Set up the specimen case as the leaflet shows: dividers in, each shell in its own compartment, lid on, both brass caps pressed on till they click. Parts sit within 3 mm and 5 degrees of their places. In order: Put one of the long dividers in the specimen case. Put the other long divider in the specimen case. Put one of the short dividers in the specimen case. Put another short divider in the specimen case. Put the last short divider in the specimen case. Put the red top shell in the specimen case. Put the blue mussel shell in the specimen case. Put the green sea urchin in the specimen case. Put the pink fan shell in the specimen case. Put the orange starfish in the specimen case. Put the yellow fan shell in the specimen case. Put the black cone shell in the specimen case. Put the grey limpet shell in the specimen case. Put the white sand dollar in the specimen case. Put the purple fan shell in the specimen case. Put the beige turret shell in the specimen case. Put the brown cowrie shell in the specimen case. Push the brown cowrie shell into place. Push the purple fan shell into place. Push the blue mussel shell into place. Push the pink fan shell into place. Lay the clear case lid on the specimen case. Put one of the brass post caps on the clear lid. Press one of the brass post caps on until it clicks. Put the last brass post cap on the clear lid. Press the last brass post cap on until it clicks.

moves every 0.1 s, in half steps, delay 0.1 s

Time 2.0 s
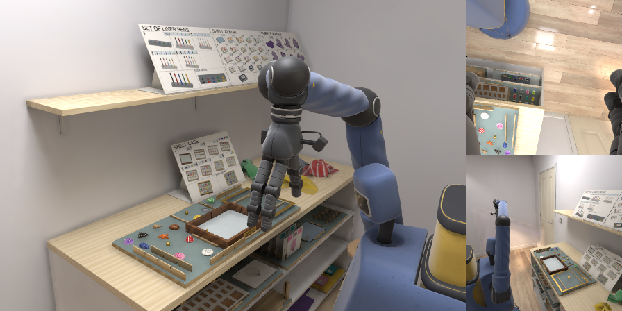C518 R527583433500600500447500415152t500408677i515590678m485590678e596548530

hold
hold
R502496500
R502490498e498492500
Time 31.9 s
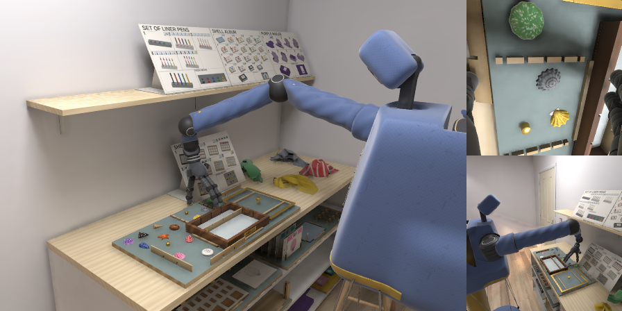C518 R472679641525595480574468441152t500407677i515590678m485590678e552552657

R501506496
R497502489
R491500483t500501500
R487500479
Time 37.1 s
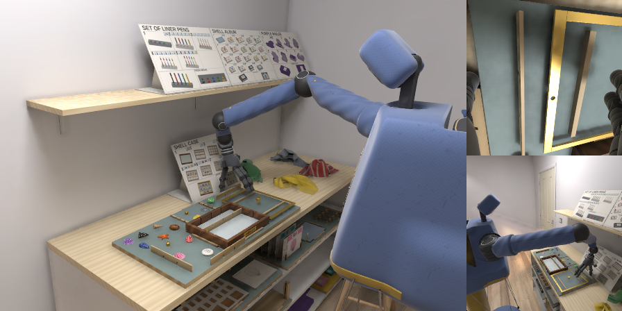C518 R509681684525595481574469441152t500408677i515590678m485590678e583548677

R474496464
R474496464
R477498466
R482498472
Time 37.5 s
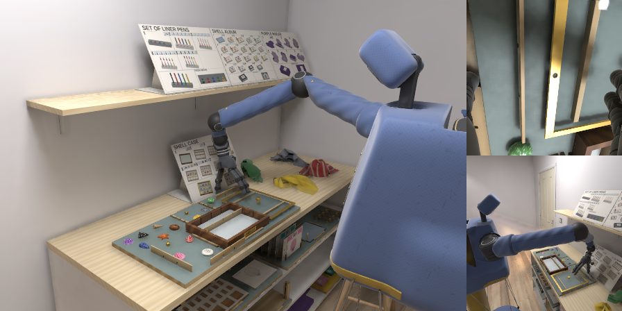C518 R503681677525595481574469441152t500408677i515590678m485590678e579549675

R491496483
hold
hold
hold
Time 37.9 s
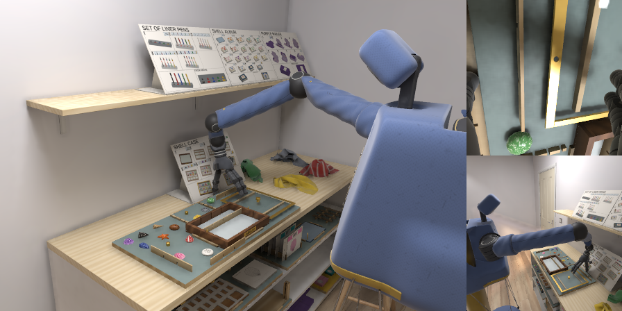C518 R501681673525595481574469441152t500408677i515590678m485590678e577549674

R493498487
R483498475
R472496462e466504481
R468496455
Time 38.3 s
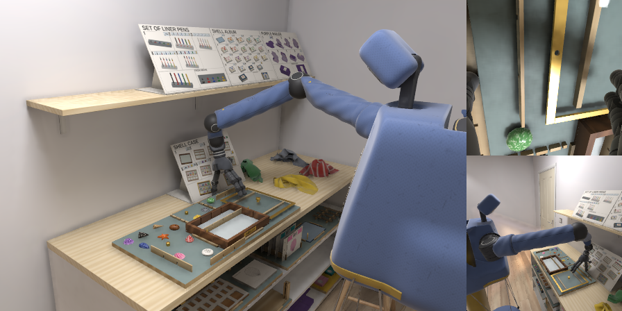C518 R499682671525595481574469441152t500408677i515590678m485590678e576550674

R467496454
R468498453
R467496454
R465496453
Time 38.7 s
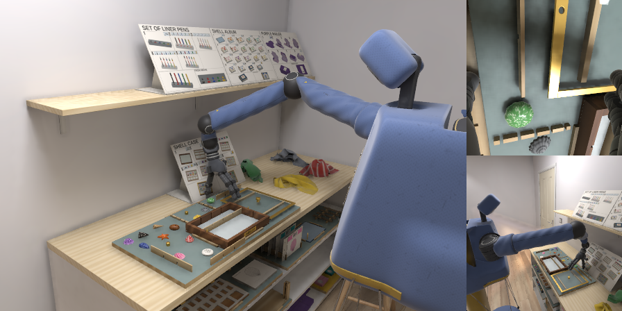C518 R492681662525595482574469441152t500408677i515590678m485590678e569550669

R467498451
R468498453
R467496451
R467496454e463506472
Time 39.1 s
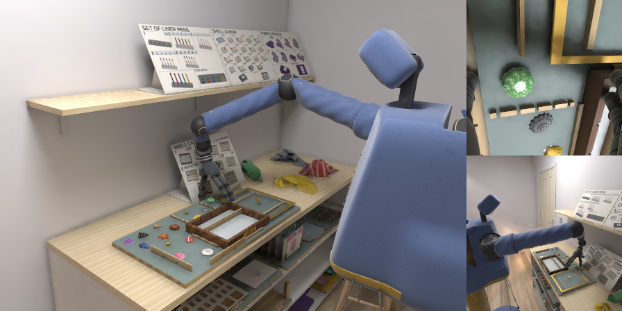C518 R484681652525595482574469441152t500408677i515590678m485590678e562551665

R470498460
R474498467
R477498469
R477498472
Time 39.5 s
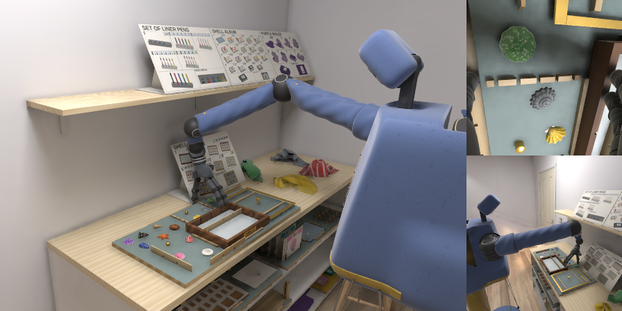C518 R477681644525595482574469441152t500408677i515590678m485590678e556552660

R474498475
R471498478
R471498481
R471498481
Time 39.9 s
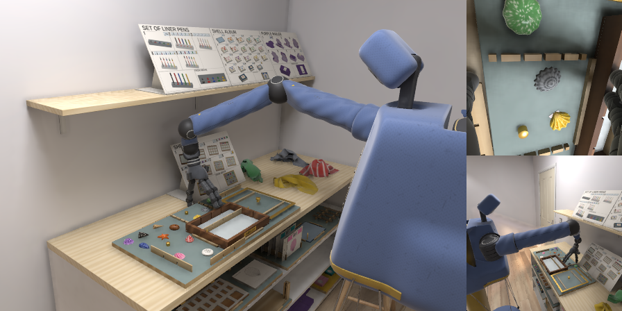C518 R471681639525595481574469441152t500408677i515590678m485590678e551553656

R471498481
R471498481
R473496482
R478496485
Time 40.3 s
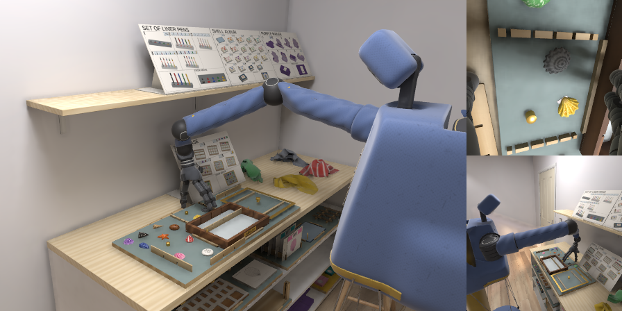C518 R465682635525595481574469441152t500408677i515590678m485590678e545554651

R487498490
hold
hold
hold
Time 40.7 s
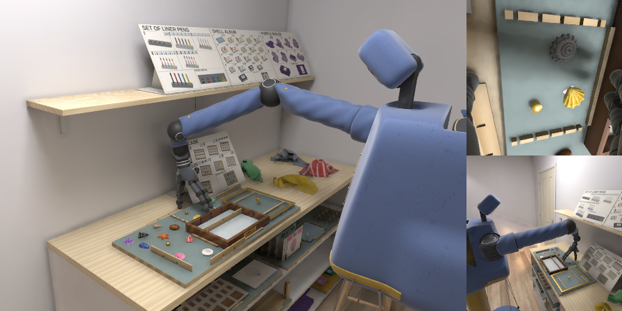C518 R462682634525595482574469441152t500408677i515590678m485590678e542555648

R504490496
R504484490499500499500
R494484472
R482492452500500500500
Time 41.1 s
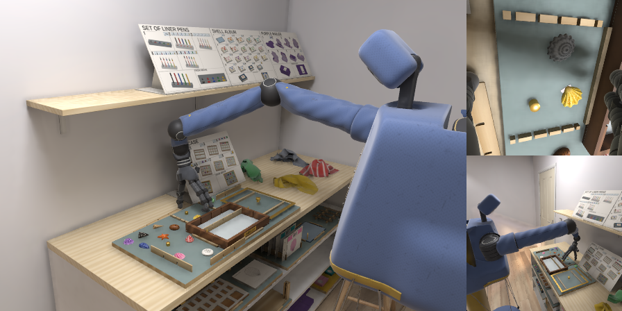C518 R462680633525595481574468441152t500408677i515590678m485590678e543554648

R475496440
R473496435
R475496434e465508461
R478498442e468504461
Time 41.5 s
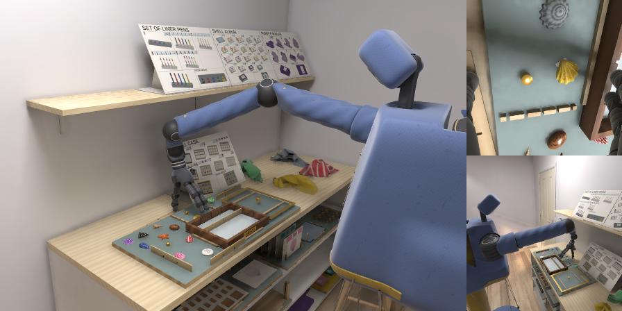C518 R457679622525595481574468441152t500408677i515590678m485590678e538555643

R485502461e477510472
R493506479e486520486
R496506493e488514489
R496506499e488514489
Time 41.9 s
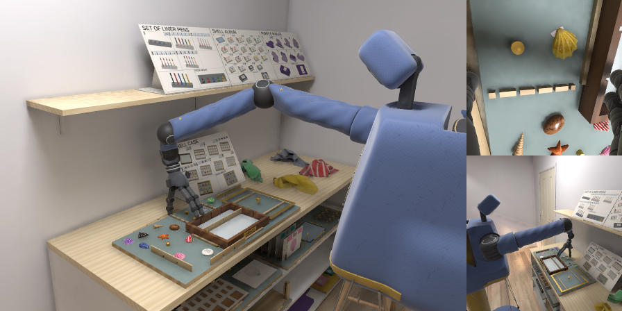C518 R453680613525595481574468441152t500408677i515590678m485590678e534556638

R493502502
R489502506
R483502512
R479502519
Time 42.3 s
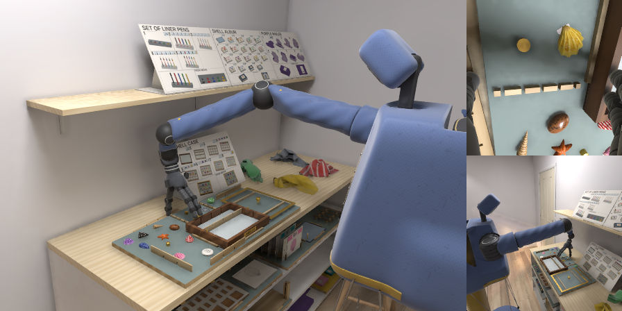C518 R451681614525595481574469441152t500409677i515590678m485590678e533556637

R475502520
R475500520
R482496516t500498499
R489494509
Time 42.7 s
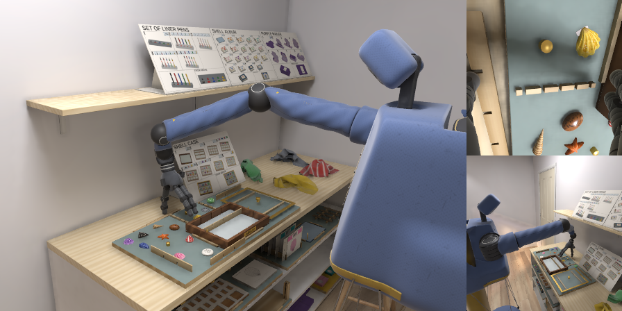C518 R446681619525595481574469441152t500409677i515590678m485590678e529558632

R496488504
R499484499t500500501
R503478497
R503474497t500501500e493484485
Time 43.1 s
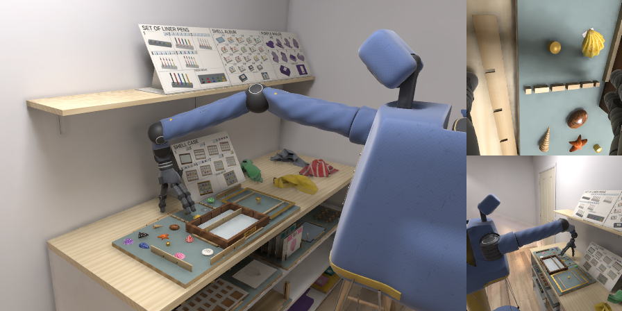C518 R444680621525595481574468441152t500407676i515590678m485590678e528558629

Rt500501500
R501492496
hold
hold
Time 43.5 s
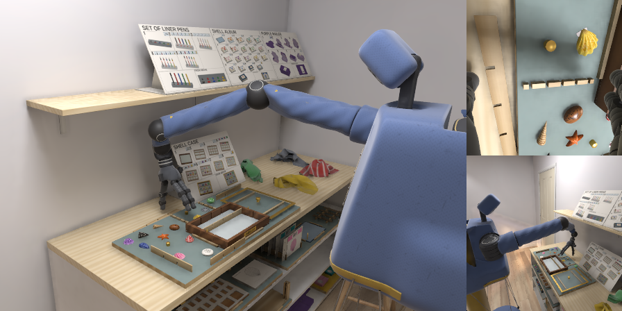C518 R444677620525595481574468441152t500408677i515590678m485590678e528555629

hold
hold
R503498497
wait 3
R514498505500494500500
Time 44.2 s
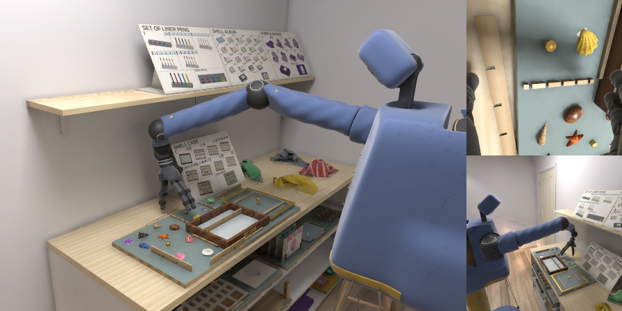C518 R444677621525595481574468441152t500408677i515590678m485590678e528555629

R529498516500488500500
R547496532499482499500
R563496544500474497500
R572498550500470497500
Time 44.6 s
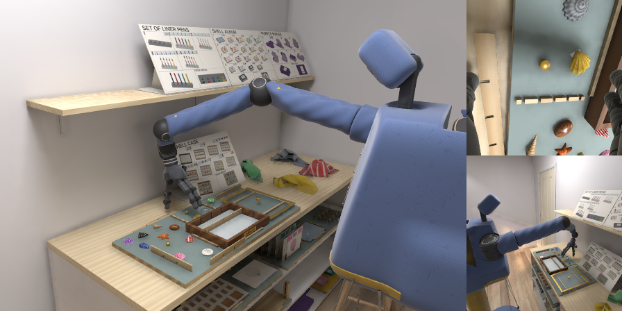C518 R452676626528595483580468449152t500408677i515590678m485590678e531552633

R573498551499470496500
R570498548499472496500
R563500541500474497500
R543506525501484499500
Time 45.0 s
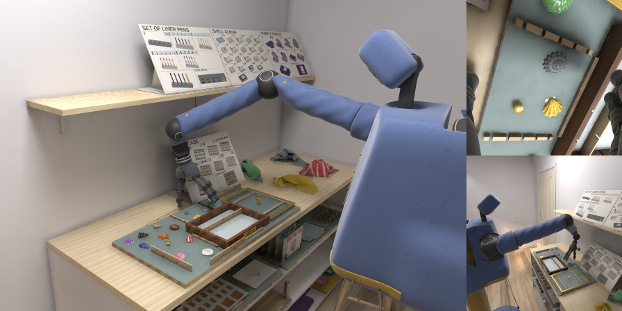C518 R467677637532594489589466469152t500408677i515590678m485590678e539546641

R524514507501492499500
R510516496
R501512493
R496506490
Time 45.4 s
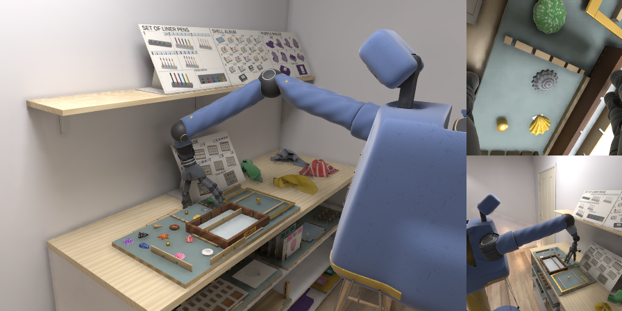C518 R471680639533594491590466474152t500408677i515590678m485590678e542545644

R491502486e480510481
R490498482
R488498480
R487498479
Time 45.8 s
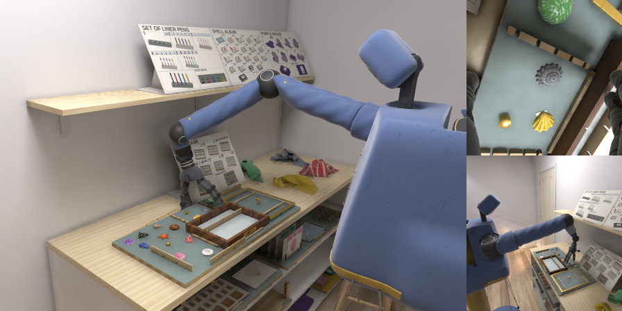C518 R470681637533594491590466474152t500408677i515590678m485590678e540545642

R484498476
R483496475
R482498472
R484498473
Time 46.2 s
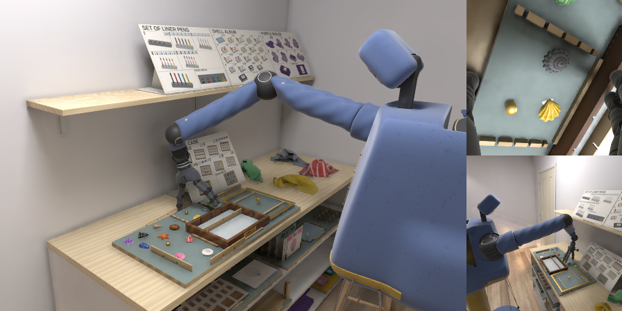C518 R466681632533594491590466473152t500408677i515590678m485590678e537546639

R485498478
R491498486
hold
hold
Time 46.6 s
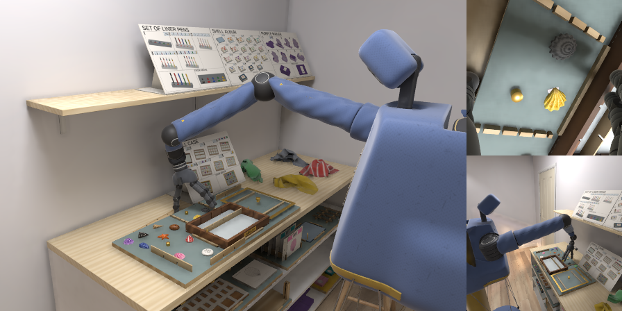C518 R463681629533594491590466473152t500408677i515590678m485590678e534547635

R494498486499502499500
R487496473499506499500
R480498464500508500500
R474498461500510500500
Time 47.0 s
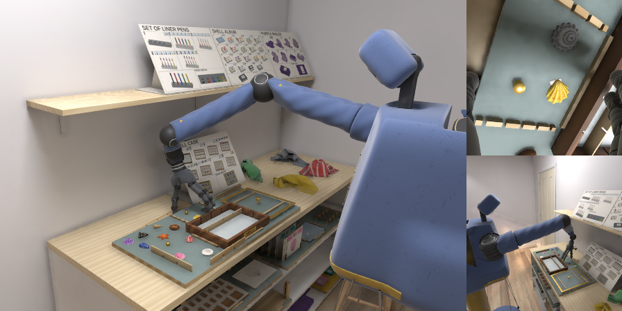C518 R461681625533594490589465471152t500408677i515590678m485590678e533548634

R471498455500512500500
R469498451500512500500
R468496453500512500500
R468498455500510500500
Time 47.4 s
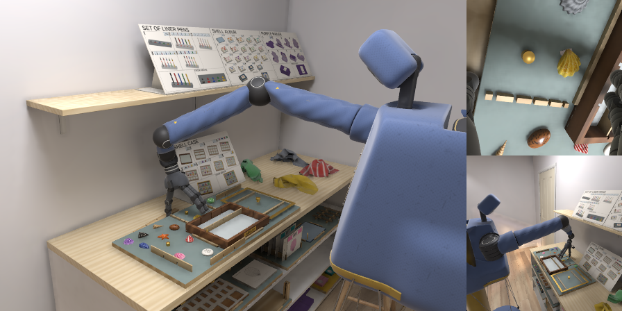C518 R454681616532594487586465463152t500408677i515590678m485590678e529551629

R465498467500508500500
R467498482500506500500
R472498498500504500500
R475498509
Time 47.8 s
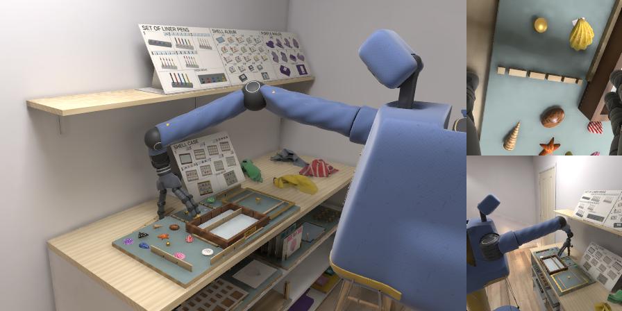C518 R447681611532594485584465459152t500408677i515590678m485590678e524555622

R479496513
R485496510
R494492503
R501484499
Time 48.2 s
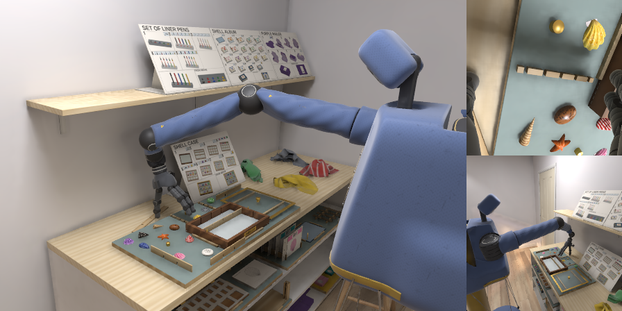C518 R442681613532594485584465458152t500408677i515590678m485590678e520558616

R503474497
R503472497
R503482497
R503492497
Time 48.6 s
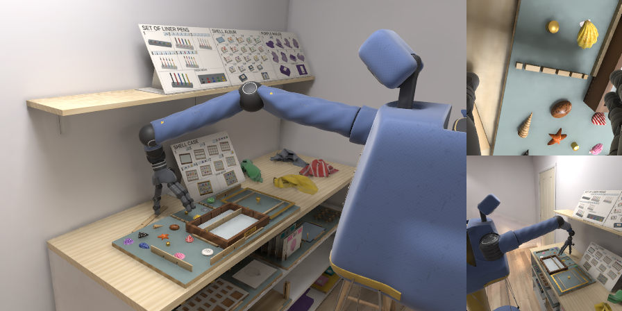C518 R442676613531594485584465458152t500408677i515590678m485590678e521555616

hold
hold
R493498502501498504500t500508500i500492500m500492500
R479500507504496510500t500512500i500488500m500488500
R465502513507494515500i500489500m500489500
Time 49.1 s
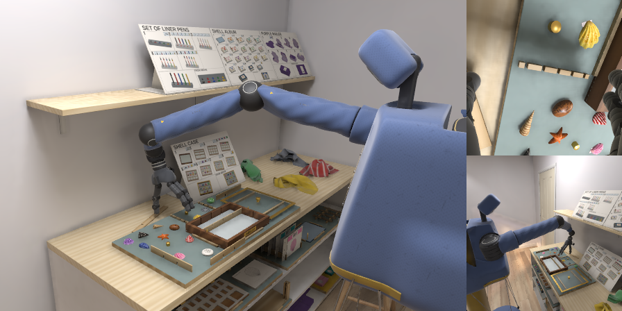C518 R441676614530594486585467459150t500413677i515585679m485586679e521555616

R452506518509492520500t500509499i500489499m500490499
R447506521512492522500t500507499i500489499m500490499
R447506521510492524500t500506500i500489500m500489500
R448504519509492525500t500506500i500488500m500488500
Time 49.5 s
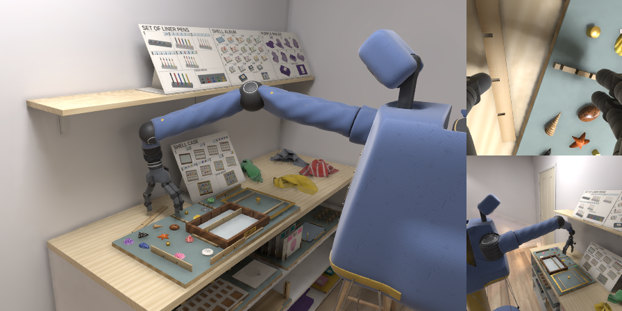C518 R430678619517598494591482462123t500425677i515570678m485571678e521555617

R451504519509492525500t500507500i500487500m500488500e506518520
R459504516507494521500t500508500i500488500m500488500e505526518
R470502510505496515500t500508500i500488500m500488500
R485500505t500509500i500488498m500488500
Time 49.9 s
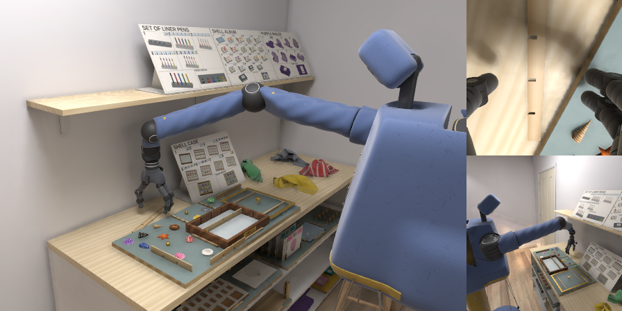C518 R420680623503600499594497466101t500433677i515556678m485557678e523556621

Rt500509500i500488494m500488496
R501498496501500501500t500510500i500488489m500488490
Rt500510500i500487485m500487484
Rt500509500i500489488m500489486
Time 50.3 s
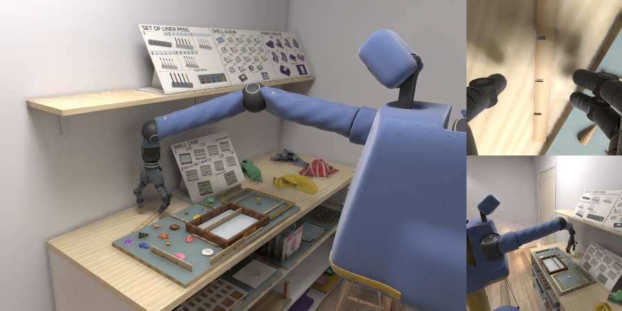C518 R419680624500600500594500467074t500444677i515540670m485541672e524557623

Rt500511493i500490493m500489491
Rt500512488i500491498m500490497
Rt500512484i500494499m500494499
Rt500512488i500496500m500495500
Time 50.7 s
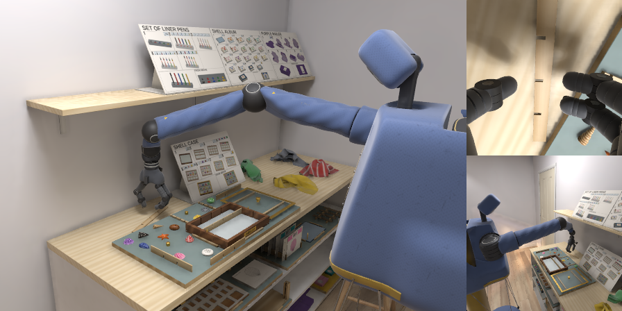C518 R419680624500600500594500467046t500459668i515528660m485528660e524557623

Rt500510493
Rt500508497
Rt500506500i500499500
Rt500493503
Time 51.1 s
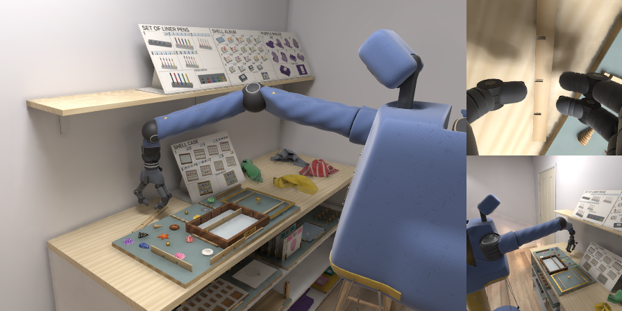C518 R419680624500600500594500467032t500471658i515525660m485525660e524557623

Rt500503500
Rt500503499
hold
hold
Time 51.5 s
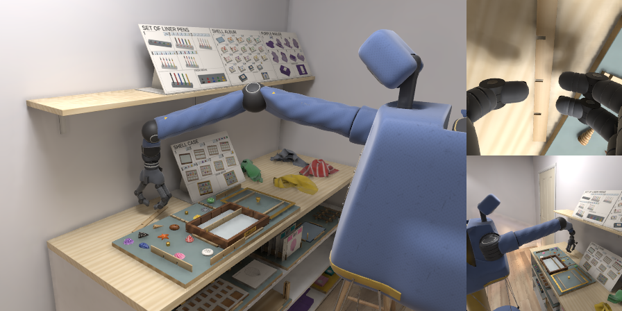C518 R419680624500600500594500467029t500473659i515525660m485525660e524557623

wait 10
R500506500
R500518503
R501532501
R501540499e490546493
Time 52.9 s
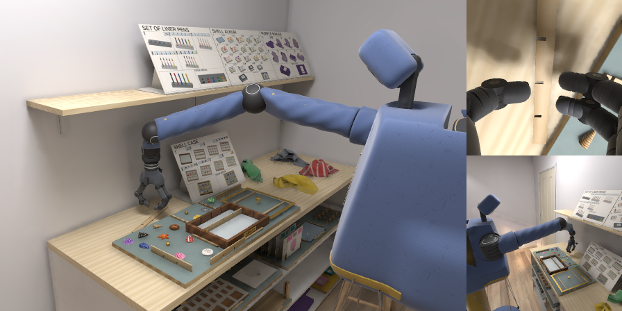C518 R419682624500600500594500467028t500474659i515525660m485525660e524558623

R500542497e491556497
R503536497e491550495
R501524499
R501514496
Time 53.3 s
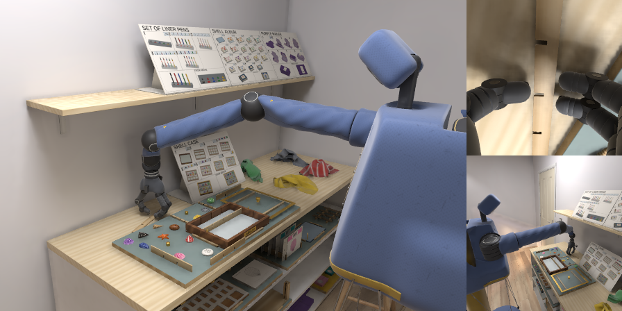C518 R419691625501600500594499467028t500474659i515525660m485525660e523567623

R501506496
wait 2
R501500499
R503502497
R503502497
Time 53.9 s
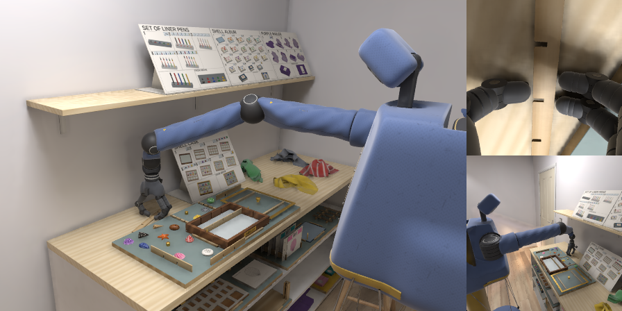C518 R419693625500600500594500467028t500474659i515524660m485524660e522568623

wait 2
Rt500508500i500492500m500492500
Rt500501500i500499500m500499500
Rt500502499i500498499m500498499
Rt500502498i500498499m500498499
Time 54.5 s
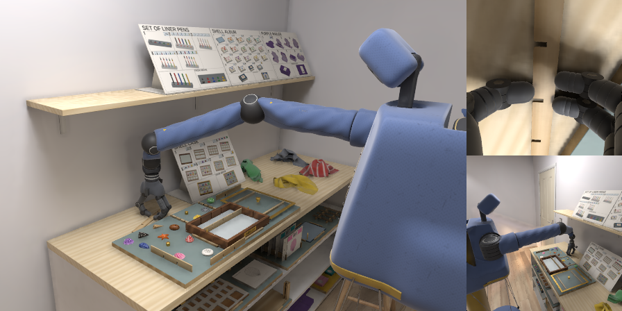C518 R419693625500600500594500467020t500478658i515520660m485520660e522568623

Rt500503499
Rt500503499i500497500m500497500
Rt500503499
Rt500504499i500497500m500497500
Ri500497499m500497499
R500498497
R500492497i500496499m500496499
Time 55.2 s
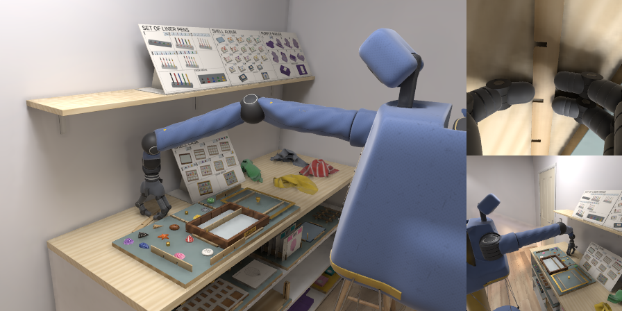C518 R419693625500600500594500467019t500478658i515520659m485520659e523568623

R503486497t500504498
R503480497
R503472497
R501464499
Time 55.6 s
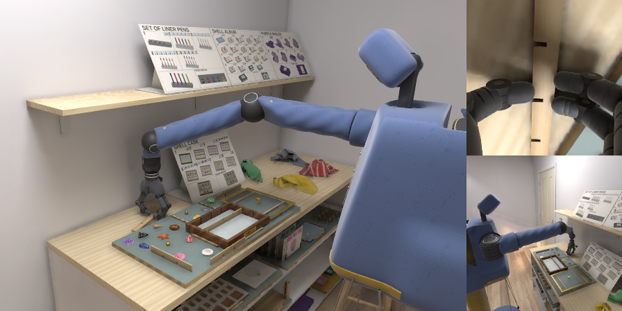C518 R419691624500600500594500467018t500478658i515519660m485519660e523567623

R501462499
R501468499
R501478499
hold
